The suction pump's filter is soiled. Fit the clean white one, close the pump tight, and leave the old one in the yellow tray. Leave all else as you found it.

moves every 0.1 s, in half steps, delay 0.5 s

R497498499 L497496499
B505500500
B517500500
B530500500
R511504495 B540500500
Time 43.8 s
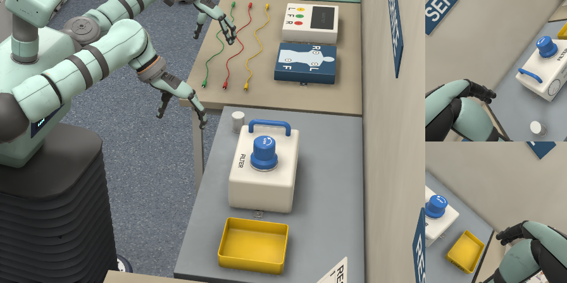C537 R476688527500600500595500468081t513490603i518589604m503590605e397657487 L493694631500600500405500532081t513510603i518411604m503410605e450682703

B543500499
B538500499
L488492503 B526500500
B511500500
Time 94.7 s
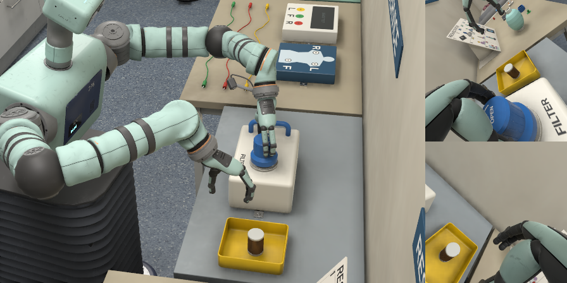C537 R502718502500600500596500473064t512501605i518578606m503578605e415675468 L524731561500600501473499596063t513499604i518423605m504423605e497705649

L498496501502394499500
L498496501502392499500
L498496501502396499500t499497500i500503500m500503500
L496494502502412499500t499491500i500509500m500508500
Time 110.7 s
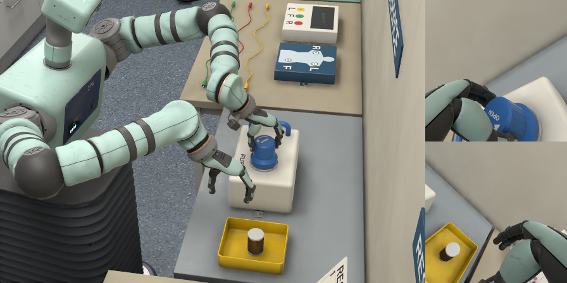C537 R502719502500600500596500473064t512501605i518578606m503578605e416674468 L524732560500600500401500485046t513490605i518431605m503432605e493679629

L497498503498606501500t502473494m501511498
L497498503499606503500i499519496
L497498503501604502500t502474494
L496498502500604500500
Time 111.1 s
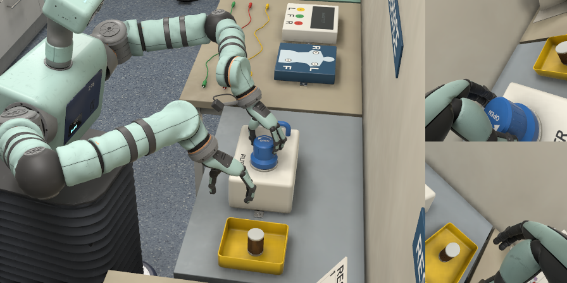C537 R502719502500600500596500473064t512501605i518578606m503578605e416674468 L524732560500600501427500568046t513490605i518431605m503432605e497695650

L497496503498606501500
L495496504501606502500t501472493i500521496m501512497
L495496504500594500500
L495496504500576500500
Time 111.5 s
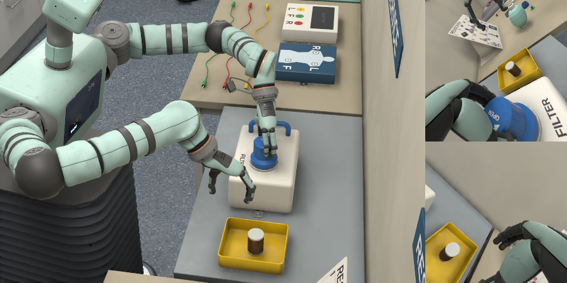C537 R502719502500600500596500473064t512501605i518578606m503578605e415674468 L524732560500600501489499599047t513490605i518431605m503432606e497702651

L494496505501552497500t494472493i501523496
L493496508501524497500
L493496510502508499500t487473494i501522497
Lt486473494i501520497
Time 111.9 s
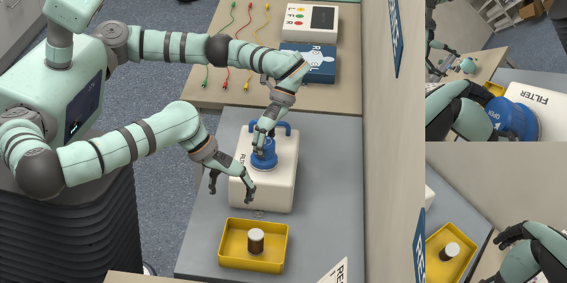C537 R502719501500600500596500473064t512501605i518578606m503578605e415674468 L525732560500600500568501573046t518489604i516430605m502433605e496703630

Lt485474494
Lt495487499i501510499m502505499
L497494508t501500500i499500500m500501500
Lt501500500i500499500m500499500
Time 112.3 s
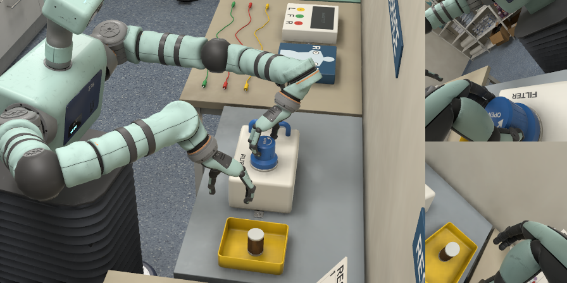C537 R502719501500600500596500473064t512501605i518578606m503578605e415674468 L524732560500600499583500556045t522489604i517431605m501434605e495701622

L496494506t500501500i500499500m500499500
L496494506500500500500t500502500i500498500m500499500
L498496505500496500500t500503500i500498500m500498500
L497496503500492500500t497508500i500491500m501492500
L497496503500490500500t494509500i501491500m501489499
L497484503500486500500t493505500i501494500m502494500
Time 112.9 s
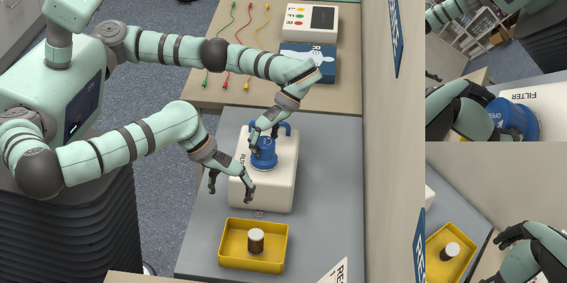C537 R502719502500600500596500473064t512501605i518578606m503578605e415674468 L524732560500600500583500555048t522491604i516429605m501432605e494700621

L496462502500480500500t494504500i501497500m502496500
L494442507500476500500t496503500i500497500m502497500
L494432516500470500500i500499500
L493434527500466500500t498503500i500499500m500496500
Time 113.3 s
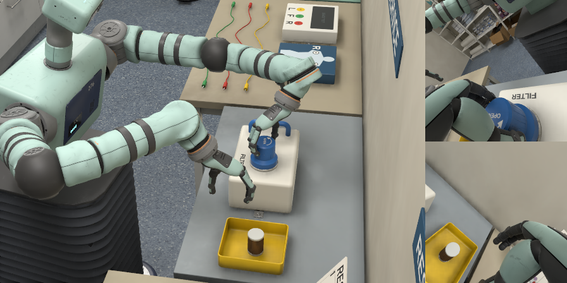C537 R502719502500600500596500473064t512501605i518578606m503578605e416674468 L524732560500600500581500559059t521496605i517423606m501426606e495701623

L491444539500464500500
L490454551500464500500t499504500i500497500m500497500
L490460555498464501500m500498500
L489464558498464501500t500503500i500497500m500497500e496498574
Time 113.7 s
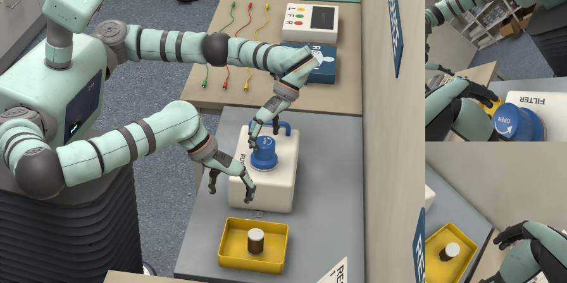C537 R502719502500600500596500473064t512501605i518578606m503578605e416674468 L524723561500600500570500571071t514502605i518417605m503420605e496696630

L489468562500466500500
L487470563501466502500t500503499i500498499m500496500
L487470563501466502500
L490474555500470500500i500496499m500497500
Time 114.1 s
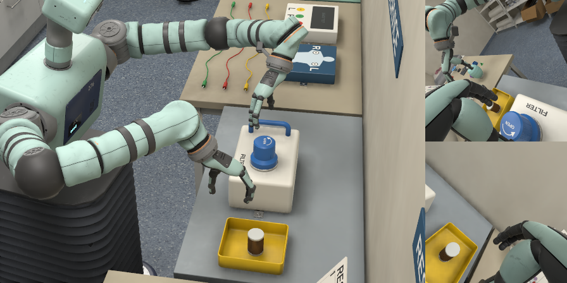C537 R502719502500600500596500473064t512501605i518578606m503578605e415674468 L523712568501600501551499586076t513505605i518416605m503416605e497694642

L490478542498476501500
L494486525501486502500t500501500
L496494511
L499496503500500500500
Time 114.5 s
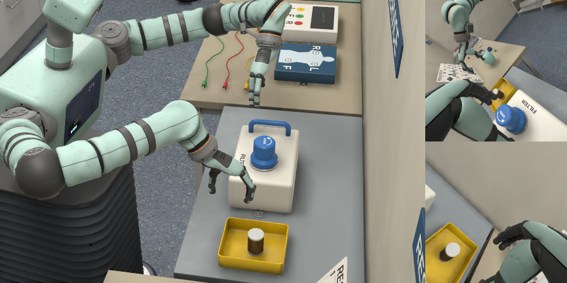C537 R502719502500600500596500473064t512501605i518578606m503578605e416675468 L521705582501600500525500597081t513508604i518415606m503413605e495692660

hold
hold
hold
hold
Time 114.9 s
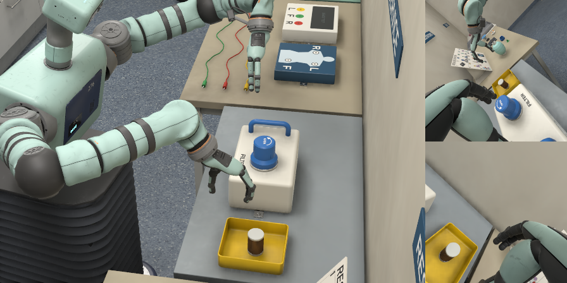C537 R502718502500600500596500473064t512501605i518578606m503578605e416675468 L519701591500600500507500600081t512510603i518412605m503410605e491689671

L499496498
hold
L497498499
hold
hold
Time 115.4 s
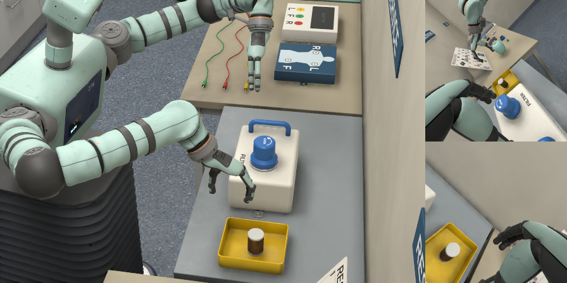C537 R502718502500600500596500473064t512501605i518578606m503578605e416675468 L519701592500600500507500600081t512510603i518412605m503410605e491689671

hold
hold
hold
hold
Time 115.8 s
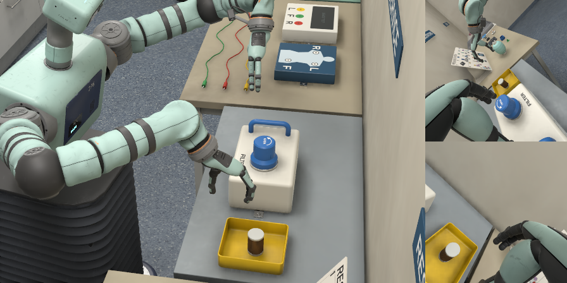C537 R502719502500600500596500473064t512501605i518578606m503578605e416675468 L519701591500600500507500600081t512510603i518412605m503410605e491689671

hold
hold
hold
hold
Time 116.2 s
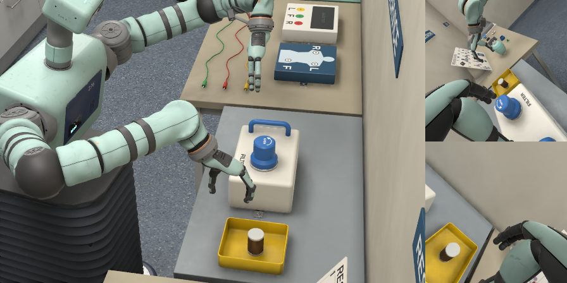C537 R502719502500600500596500473064t512501605i518578606m503578605e416675468 L519701591500600500507500600081t512510603i518412605m503410605e491689671

hold
hold
hold
hold
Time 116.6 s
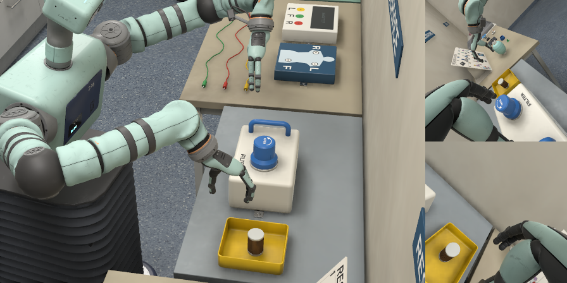C537 R502719502500600500596500473064t512501605i518578606m503578605e416675468 L519701591500600500507500600081t512510603i518412605m503410605e491689671

done
